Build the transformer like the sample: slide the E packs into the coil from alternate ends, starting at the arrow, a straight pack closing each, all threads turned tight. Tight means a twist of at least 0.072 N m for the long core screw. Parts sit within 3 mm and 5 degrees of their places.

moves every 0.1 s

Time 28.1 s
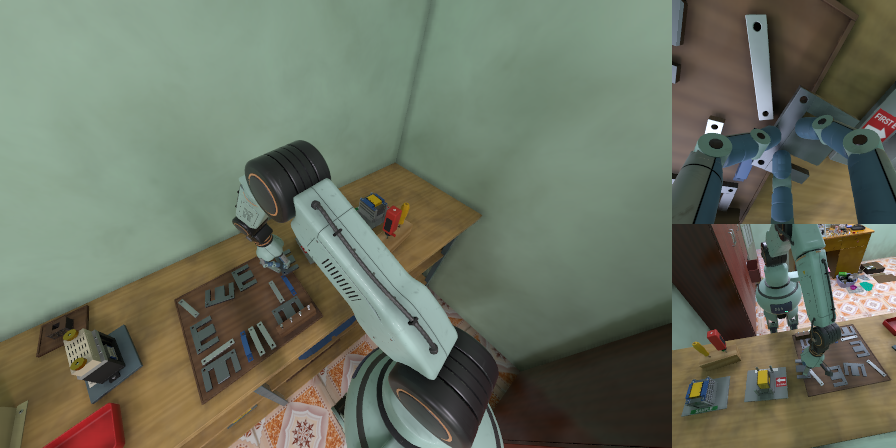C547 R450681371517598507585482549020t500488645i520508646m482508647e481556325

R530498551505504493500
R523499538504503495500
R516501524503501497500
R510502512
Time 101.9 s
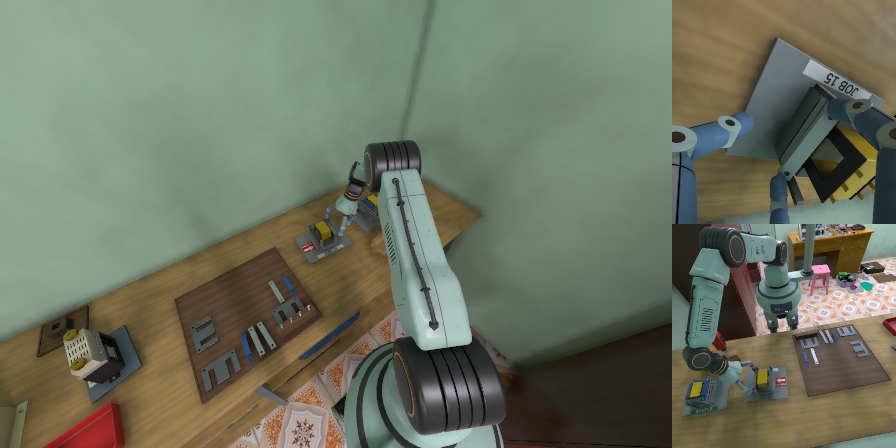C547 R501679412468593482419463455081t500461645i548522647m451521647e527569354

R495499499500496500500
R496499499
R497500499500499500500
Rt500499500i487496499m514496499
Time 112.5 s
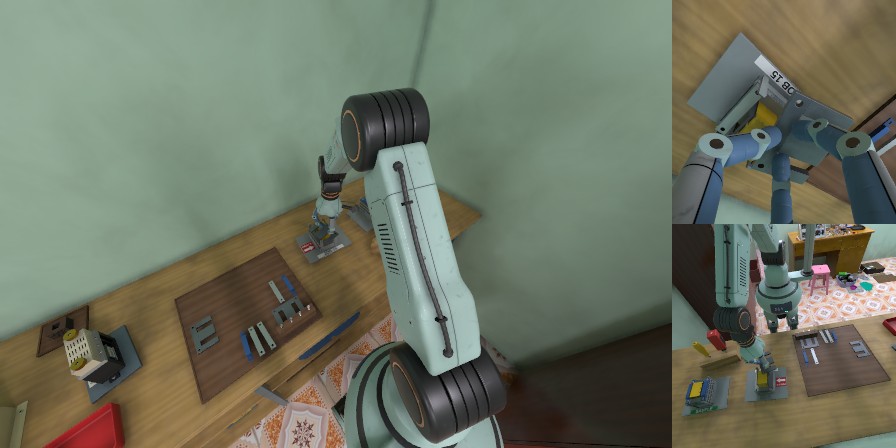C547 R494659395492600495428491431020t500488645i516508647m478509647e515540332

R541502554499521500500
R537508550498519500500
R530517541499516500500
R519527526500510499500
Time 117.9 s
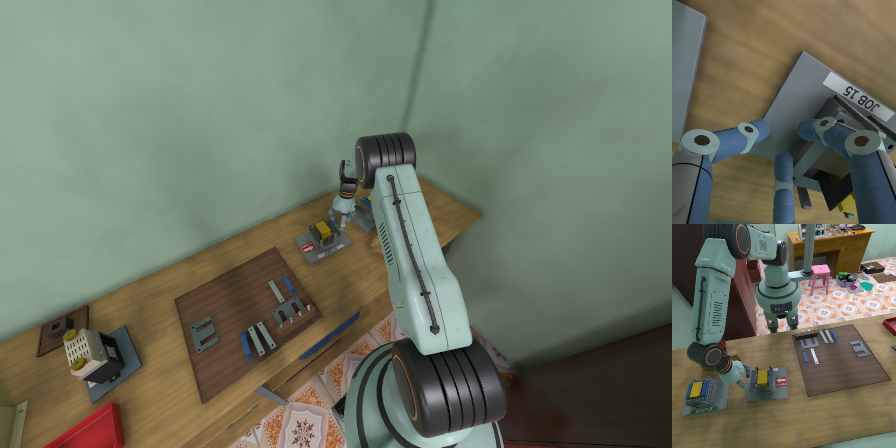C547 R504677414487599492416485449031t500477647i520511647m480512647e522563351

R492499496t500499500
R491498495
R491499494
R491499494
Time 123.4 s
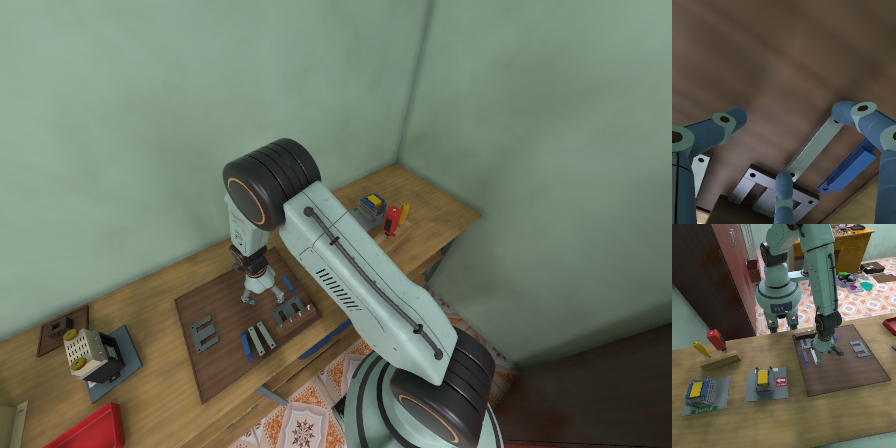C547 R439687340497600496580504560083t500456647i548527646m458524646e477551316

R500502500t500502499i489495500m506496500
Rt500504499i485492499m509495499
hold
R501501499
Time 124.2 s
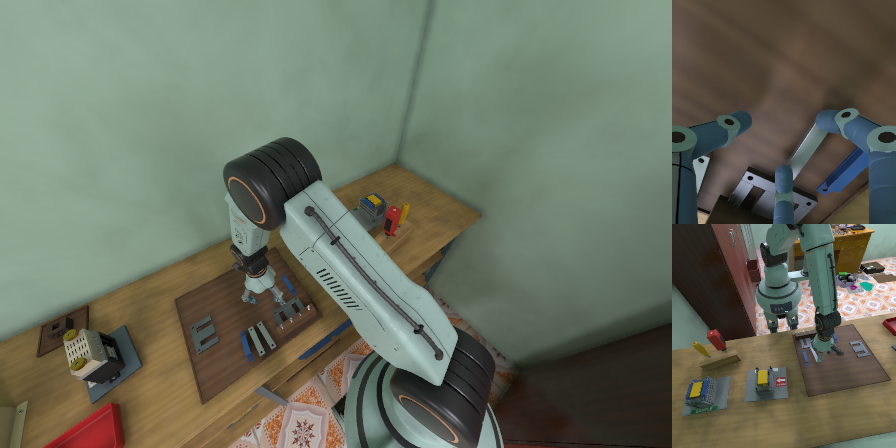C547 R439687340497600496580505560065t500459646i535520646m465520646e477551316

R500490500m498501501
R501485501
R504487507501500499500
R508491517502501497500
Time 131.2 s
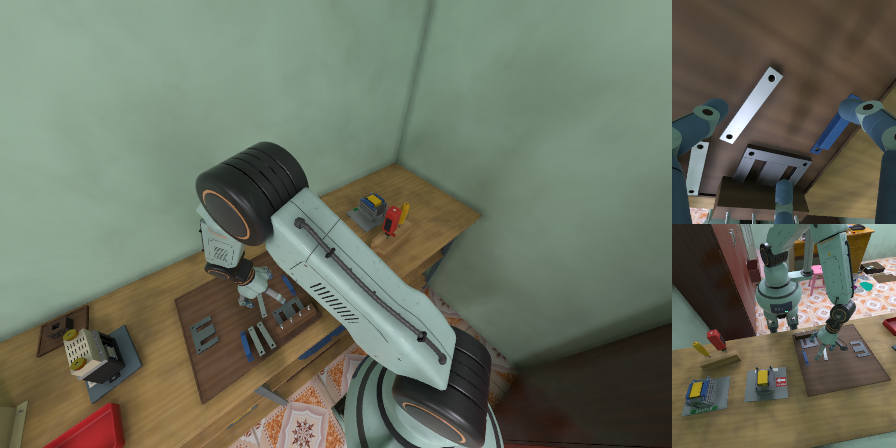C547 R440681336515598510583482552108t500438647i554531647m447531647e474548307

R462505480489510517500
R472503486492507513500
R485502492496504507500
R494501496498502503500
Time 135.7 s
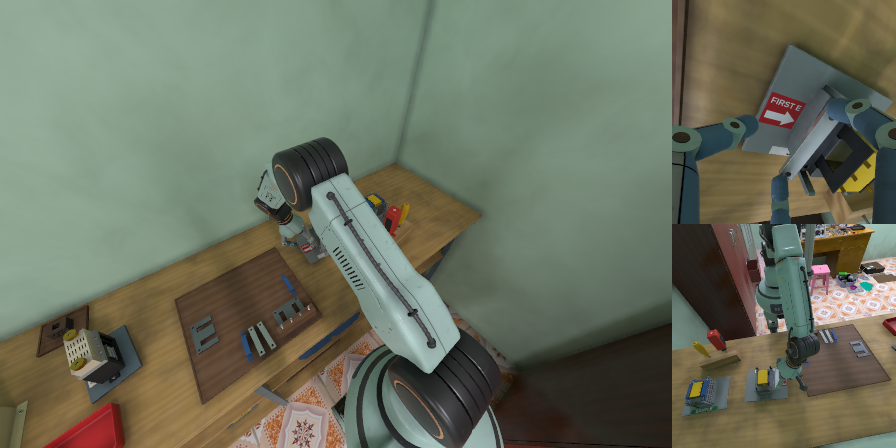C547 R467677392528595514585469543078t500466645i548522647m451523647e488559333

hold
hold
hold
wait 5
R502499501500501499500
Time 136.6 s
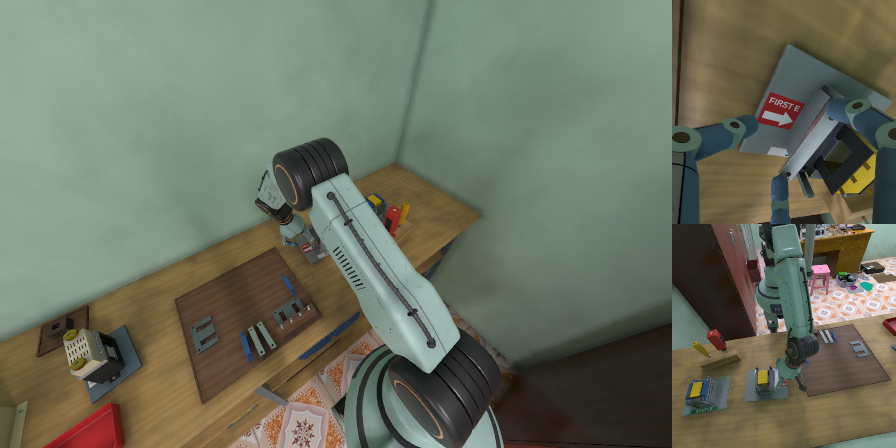C547 R467677392528595514585469543078t500466645i548522647m451523647e488559333

R503499503501502499500
R504499503
R503500502
R501500502
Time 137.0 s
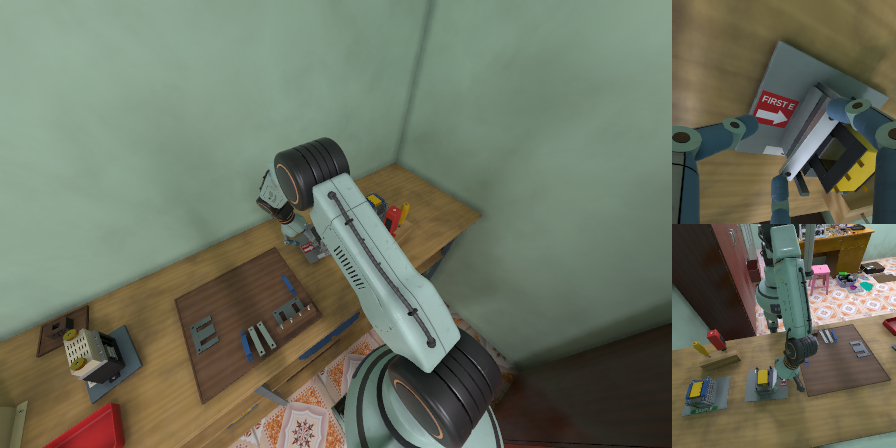C547 R468677393529595514585468542078t500466645i548522647m451523647e488559333

R500500503
R501499503
R503499502500499500500
R504500501500496500500
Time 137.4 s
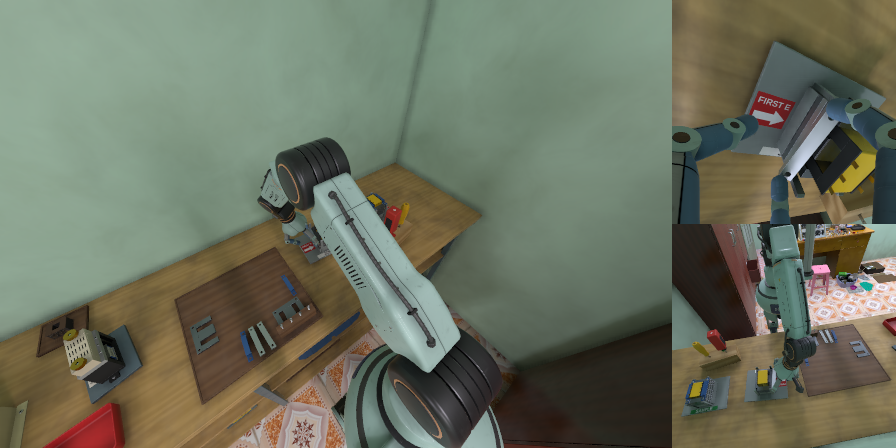C547 R469677394529595514585468543078t500466645i548522647m451523647e489559334

R505500500500495500500
R505500500500496500500
R505499501500497499500
hold
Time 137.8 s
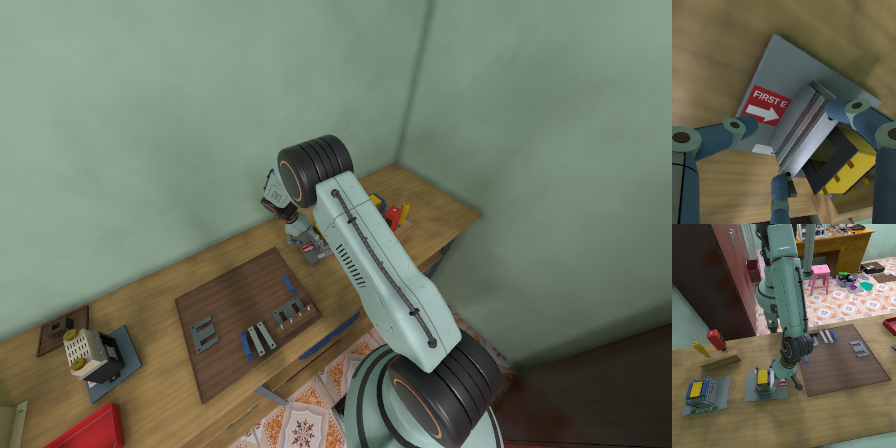C547 R471677394528595516582467548078t500466645i548521647m451523647e490558334

R502500501i486496498m515495498
R501500500t500494501i490498499m511497499
R499499499t500484502i497503500m504502500
R497499499t500478502i502506500m498505500
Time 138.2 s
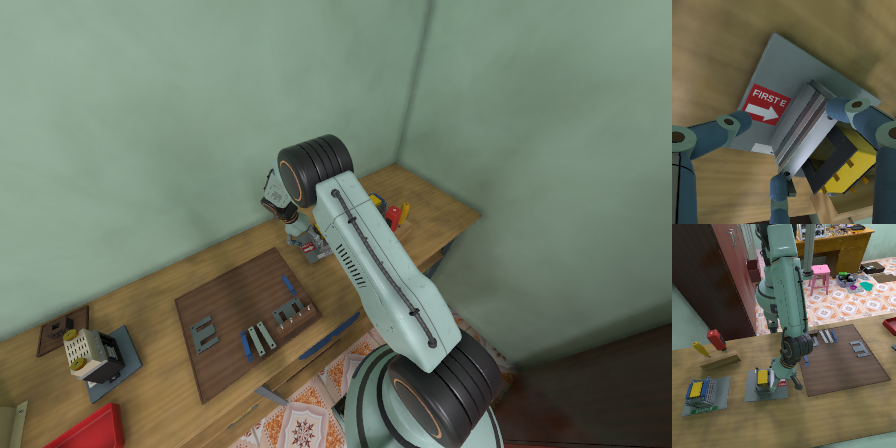C547 R471676394529594516582467548085t500456646i549521647m451523647e490558334

R497499498t500483501i503507500m498506500
R496499497i503507500m498506500
R495498497500500501500t500500499i498504500m502503500
R495499497498499503500t500506500i492498500m507498500
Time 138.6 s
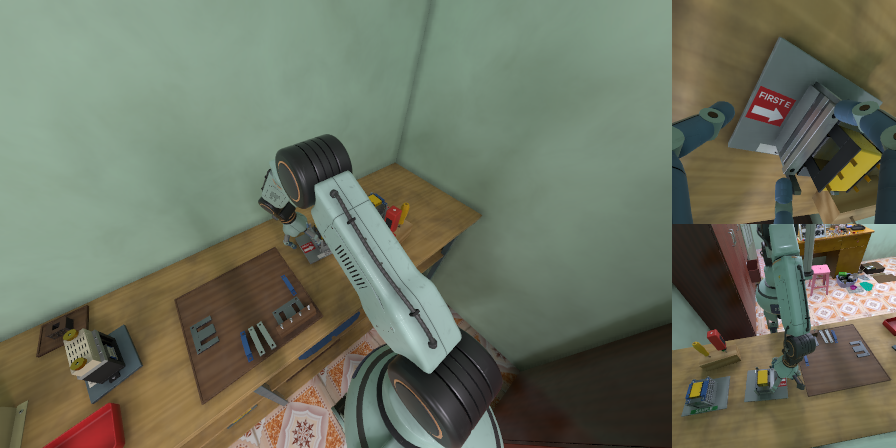C547 R469676393528595516582468548097t500444647i549528647m451529647e489557333

R496500497497499504500t500510500i487494500m512494500
R496503497498499503500t500502500i497499500m503498500
R496505497t500503500i497498500m504498500
R498505499t500497500i504502500m497502500
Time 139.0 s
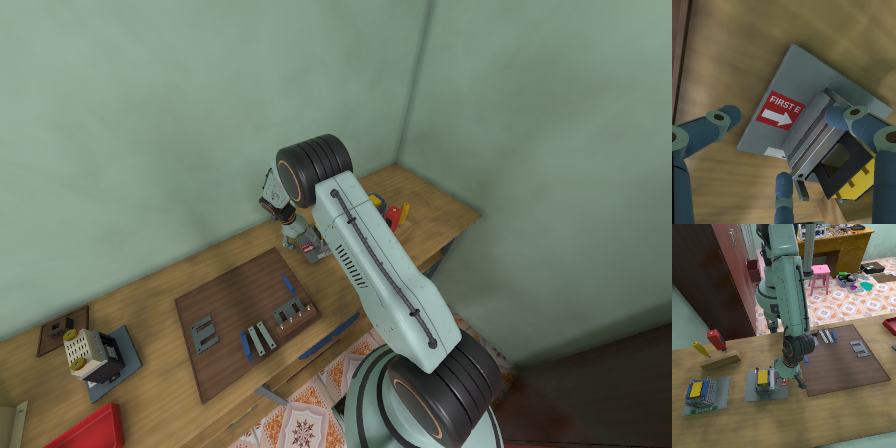C547 R467677392524596514582472549082t500450647i542524647m458525647e489557333

R501503501
R503501502m497501500
R504500502
R504499503
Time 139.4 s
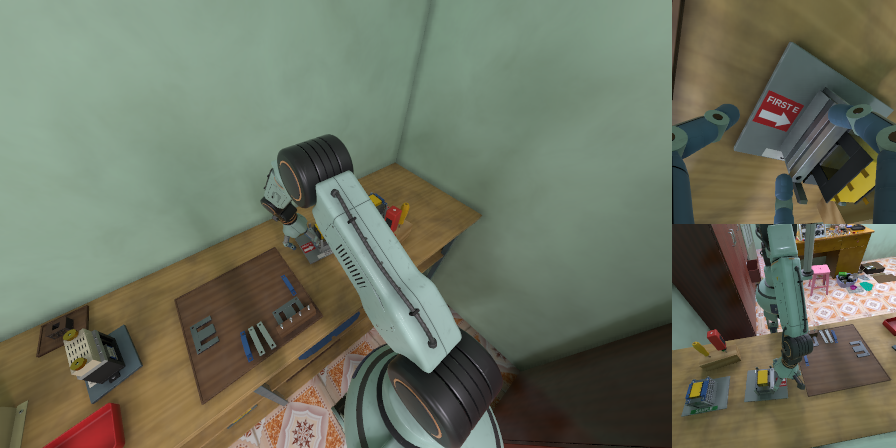C547 R469678393524596514582472550088t500448647i545526647m455526647e490558334

R504499502
R503499502
hold
hold
hold
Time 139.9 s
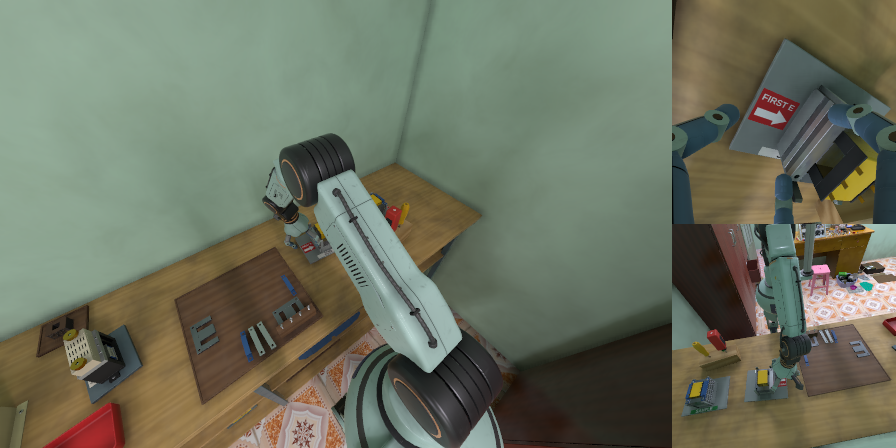C547 R470677393524596514582472550088t500448647i545526647m455526647e490557334

R496497497
R493494495t500506500i495497500m505497500
R493495496t500512500i490494500m510494500
R496498497499497500500t500512500i490494500m510494500
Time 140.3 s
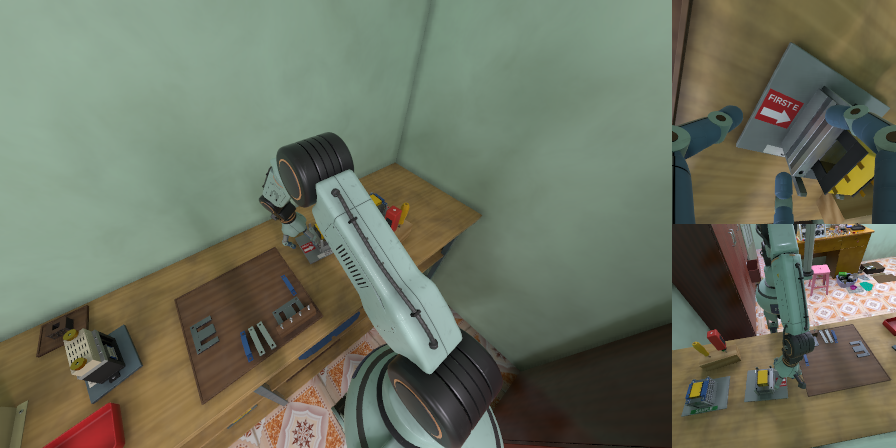C547 R467676392524596514582472549078t500454647i541523647m459523647e490556333

R498500494496489499500t500512500i490494500m511494500
R498500490494479498500t500512500i489494500m511494500
R497501485491467497500t500513500i489494500m511494500
R497502480489457496500t500502499i498499499m502499499
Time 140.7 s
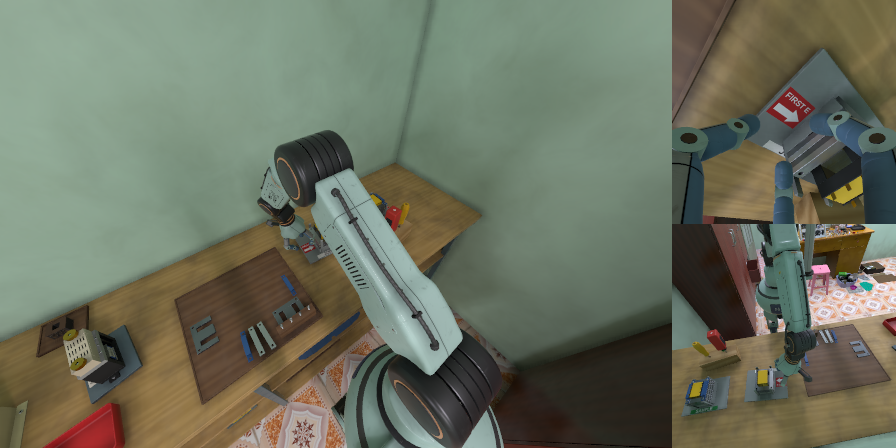C547 R466676388522597513562476574048t500469647i528516647m472516647e489555331

R497503478488453496500t500505498i494496498m507496498
R497503478488451497500t500503500i495497500m504498500
R497502478489451497500t500504499i496498499m504498499
R497502478489450497500t500505499i494496498m506497498
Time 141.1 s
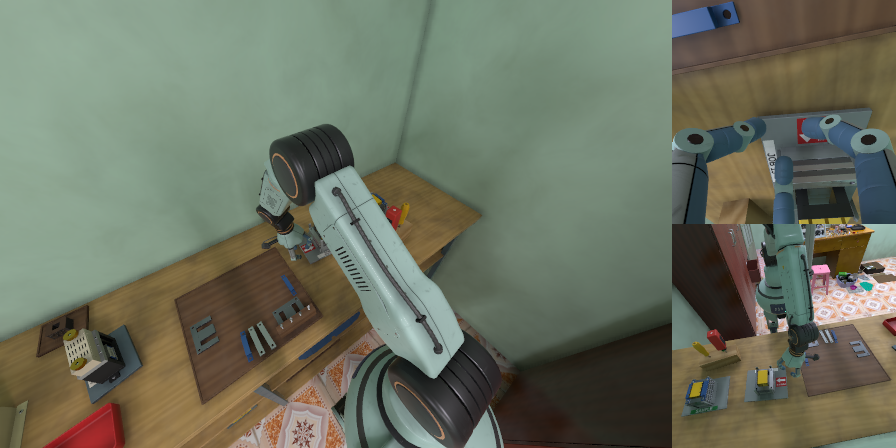C547 R465677378519598511496490599037t500474646i523513646m477513646e489551328

R496503478489450497500t500499500i501500500m499500500
R496503478490450497500t500501500i497499500m503499500
R497503478490450497500t500504499i494497498m506497498
R497503478490450498500t500508497i490495496m510494496
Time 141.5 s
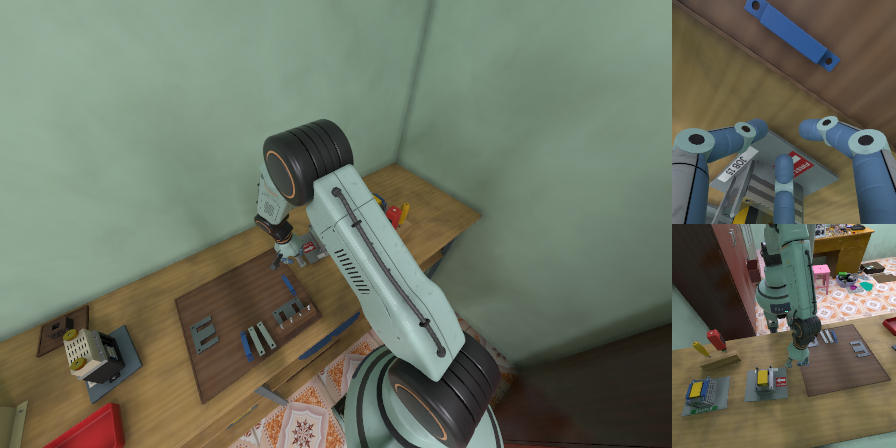C547 R463678368515598509429505570030t500476645i519511645m481511645e488548324

R497502478491450498500t500497501i503501501m497501501
R496502478492451499500t500495502i506503503m494503503
R496503478492450499500
R497503478493450499500t500499501
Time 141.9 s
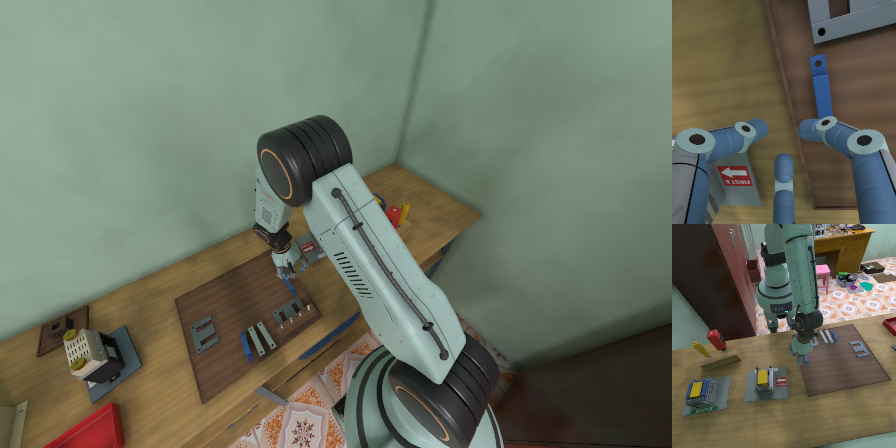C547 R462680359511599506401511502033t500475646i521512646m479512646e488545321

R497502478493450499500
R497502478494450500500
R497503478494449500500
R497503478494449500500
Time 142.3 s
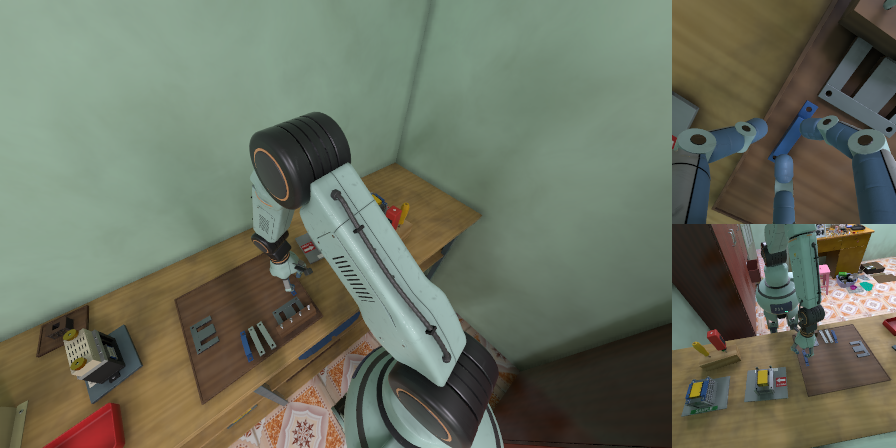C547 R461681349508600504426508433034t500475646i522512646m478512646e487543318

R496503478495449501500
R497503478496450501500
R497503477496449501500
R497502478496450502500
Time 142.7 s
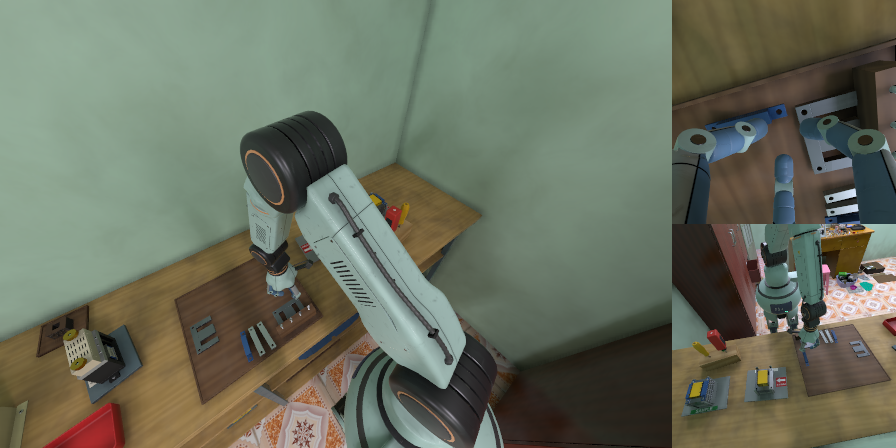C547 R459682339504600502493502400034t500475646i522512646m478512646e486542315

R497502479497451502500
R497502481498455502500
R498502485498466502500
R498501491499478501500
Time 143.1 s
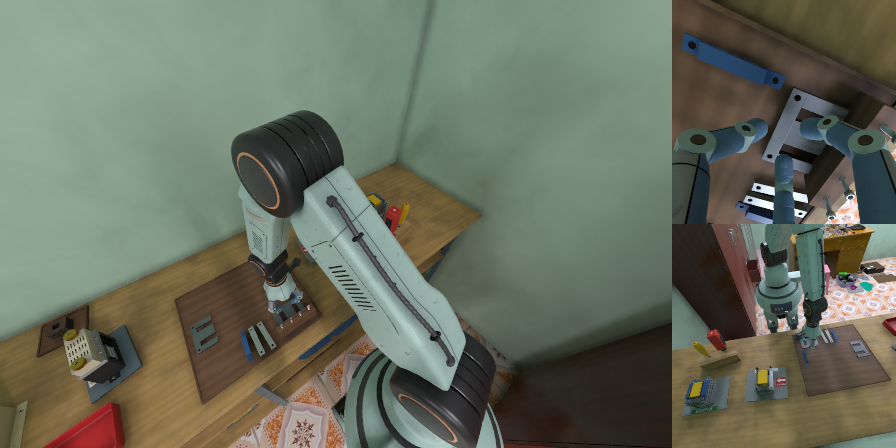C547 R458683331501600499554499416034t500475646i522512646m478512646e485541312

R499501495500489500500
hold
hold
hold
R500502501
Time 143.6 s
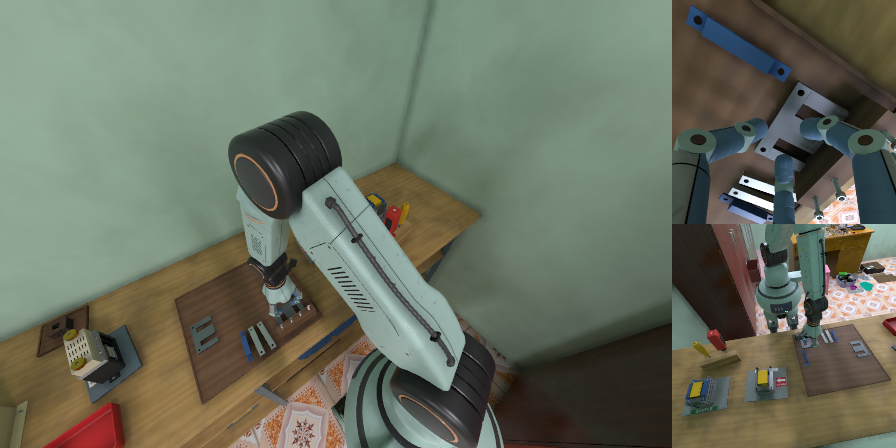C547 R457683330501600499562499421034t500475646i522512646m478512646e484541311

R501504501
R501507500500501501500
R501510500
R500510500
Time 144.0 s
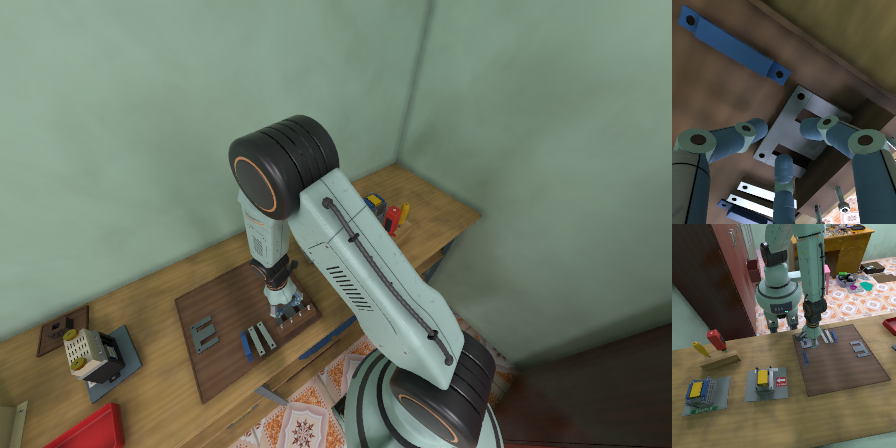C547 R458686330500600499561500421034t500475646i522512646m478512646e483543313

R500507500t500505500i496498500m504498500
R500505500
Rt500505500i496498500m504498500
R500501500t500505500i496498500m499501500
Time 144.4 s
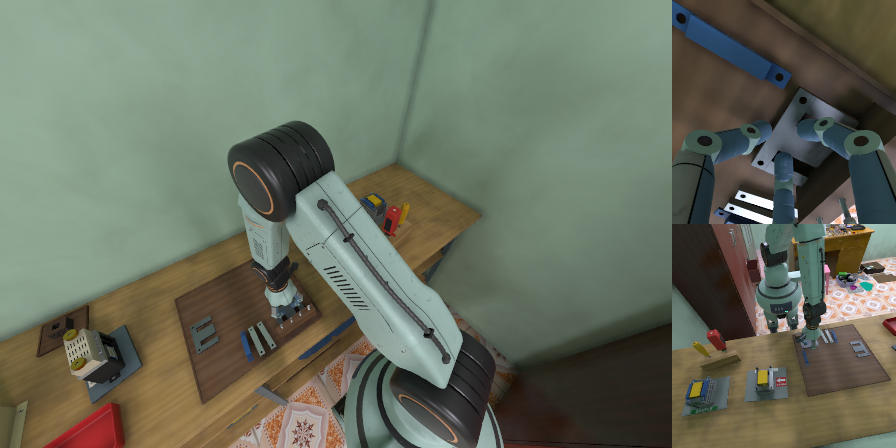C547 R458688330500600499561500421028t500479646i519511647m480511647e482544314

Rt500505500i500501500m499501500
Rt500505500i500501500
Rt500505500
Rt500505500
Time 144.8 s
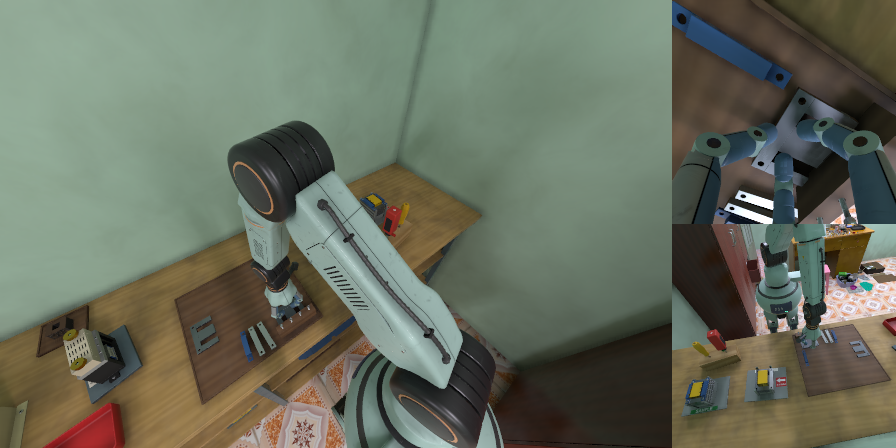C547 R458688330500600499561500421024t500485647i519511647m479512647e482544314

Rt500505500
Rt500505500
Rt500505500
Rt500501500i499499500m501500500
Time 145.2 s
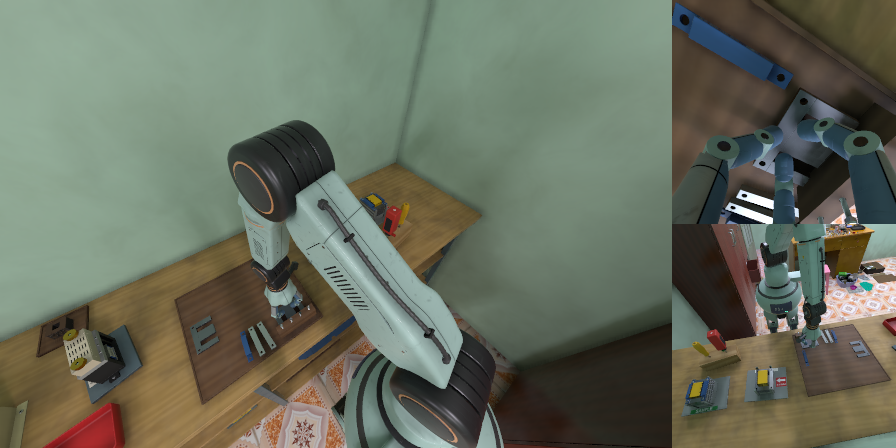C547 R457688330499600500561500421021t500490647i519511647m480512647e482544314

R501502499t500507496i490494496m510494496
Rt500513491i482489490m518489490
R501501499t500519488i476486485m525486485
R501499499
R501496499
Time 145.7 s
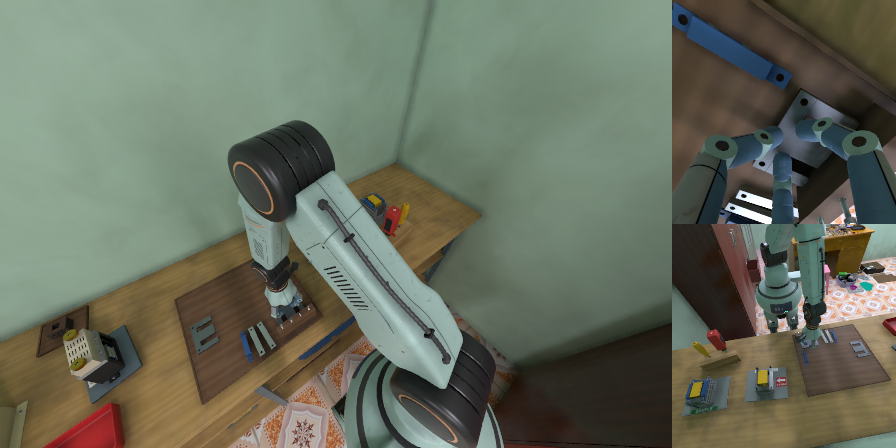C547 R458688330500600499561500420020t500490646i518510647m479510646e482544313

R501488499
R500480500499501500500
R500473502499506500500
R501473506500514500500
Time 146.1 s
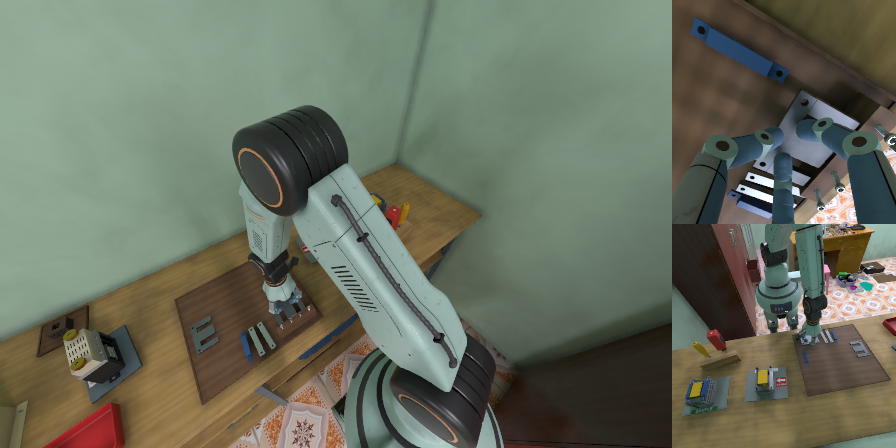C547 R458679331499600499555500417020t500491646i518510647m480511647e486539311

R501482512500527499500
R501491517500539499500
R501496520500546499500
R501497521500550499500
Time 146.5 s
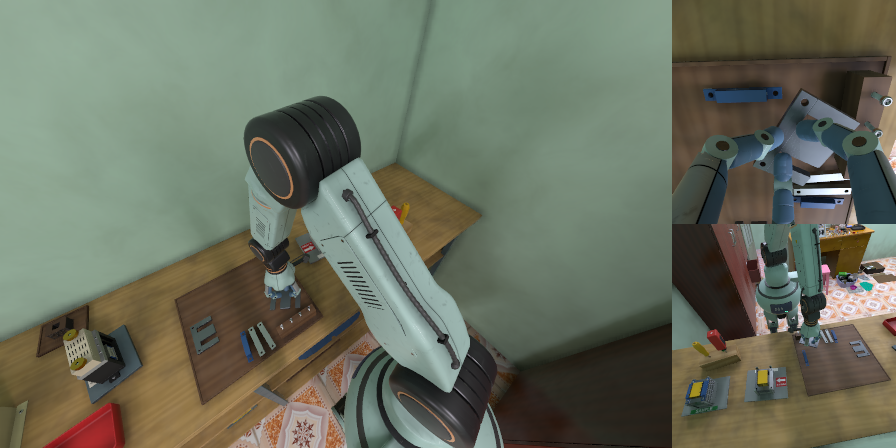C547 R458675338501600499499499400020t500491646i518510647m480511647e490537312

R501498522500551500500
R502498522500551500500
R502498521500550499500
R502498521501550499500
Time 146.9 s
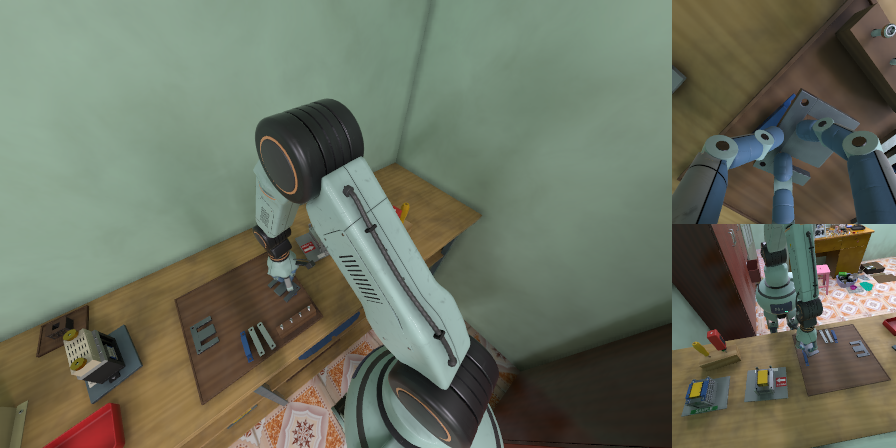C547 R459675348501600499430500428020t500491646i518511647m480511647e491539316

R501497521501551500500
R502497521501551500500
R502498521501550500500
R502498521501551500500
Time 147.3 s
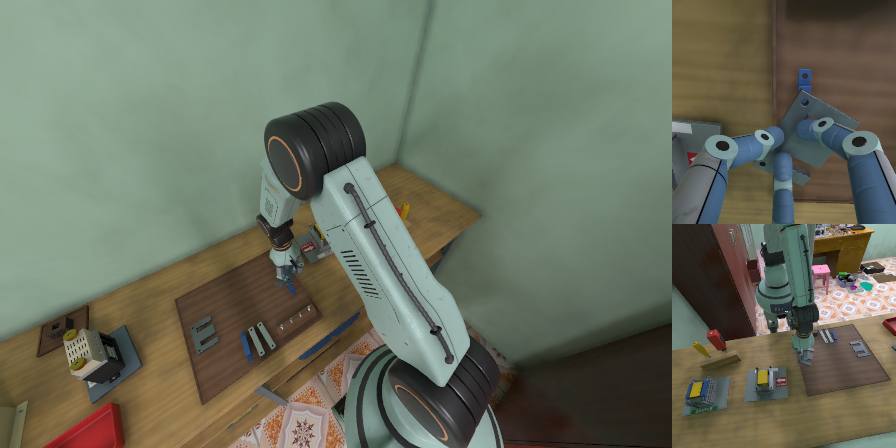C547 R460674357502600500400502496020t500491646i518510647m480511647e492541320

R501497521501551500500
R502497521501551500500
R502498521502551500500
R502498521502550500500
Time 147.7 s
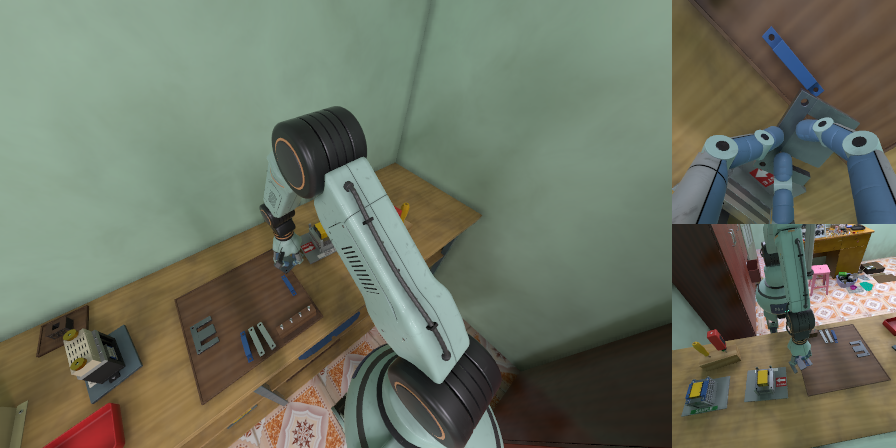C547 R460673366503600500425502566020t500491646i518510647m480511647e493543323

R501497522502550501500
R501497521502551501500
R502497521502551501500
R502497521502551500500
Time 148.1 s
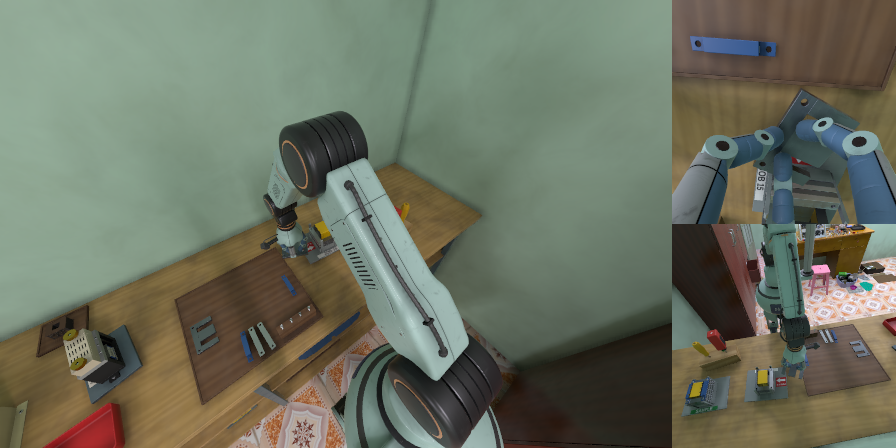C547 R461672375503600501491500600020t500491646i518511647m480511647e494546327

R502497521502551500500
R502498521502551501500
R502498521503550501500
R502498520503549500500
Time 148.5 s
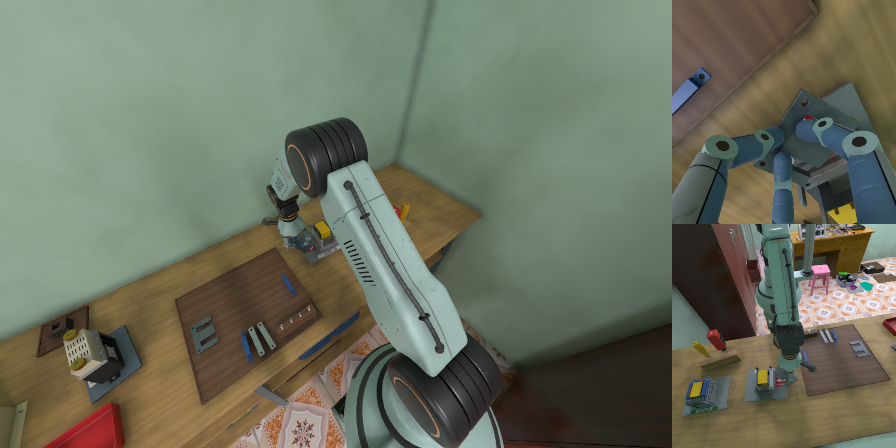C547 R462672384504600501562497579020t500491646i518511647m480511647e495550331

R503499518502542500500
R504500516502534501500
R505502511501521501500
R505502506501509500500
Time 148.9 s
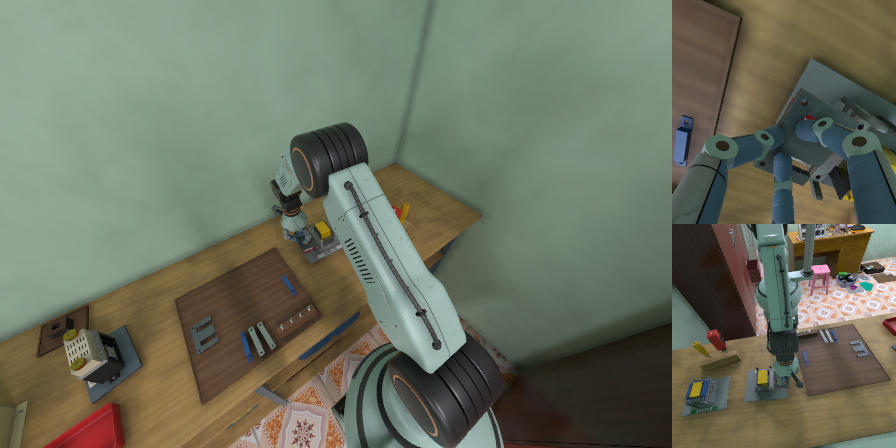C547 R463673390503600501589496546020t500491646i518511647m480511647e495553334

R504501503
hold
R500499500
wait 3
R501499501
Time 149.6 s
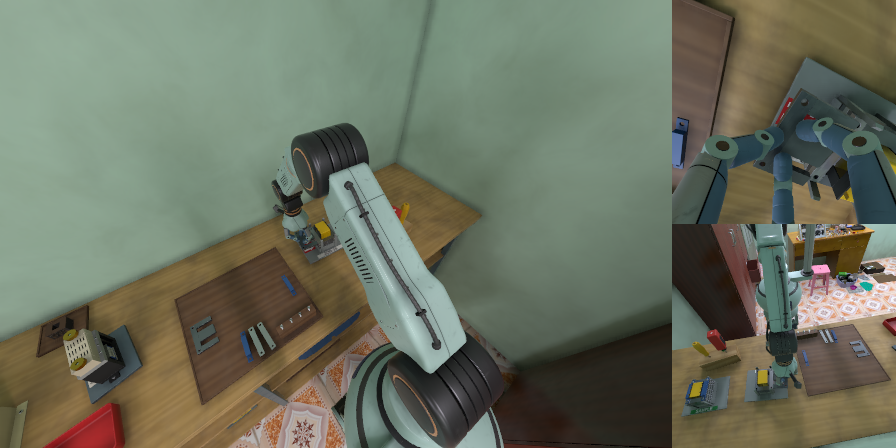C547 R464673391504600502589496546020t500491646i518510647m480511647e496553335

R502499502499500499500
R502499502
R502499502
R501499502
